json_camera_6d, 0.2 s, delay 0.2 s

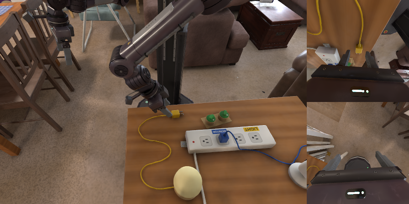R -358 -191 699, -17 73 66, -56 -62 55, 110. L 58 26 702, 52 50 69, -10 -76 64, 48. Base. Camera 1382, -5 -64 -77
{"right": {"position": [-0.358, -0.191, 0.699], "rotation": [-0.810, 0.279, -0.516, -0.563, -0.618, 0.548], "gripper": 0.110}, "left": {"position": [0.058, 0.026, 0.702], "rotation": [-0.847, 0.405, 0.345, -0.105, -0.762, 0.639], "gripper": 0.048}, "base": [0.000, 0.000, 0.000]}

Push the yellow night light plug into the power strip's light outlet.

{"right": {"position": [-0.358, -0.191, 0.699], "rotation": [-0.810, 0.279, -0.516, -0.563, -0.618, 0.549], "gripper": 0.110}, "left": {"position": [0.080, 0.041, 0.730], "rotation": [-0.847, 0.398, 0.353, -0.088, -0.759, 0.645], "gripper": 0.048}, "base": [0.000, 0.000, 0.000]}
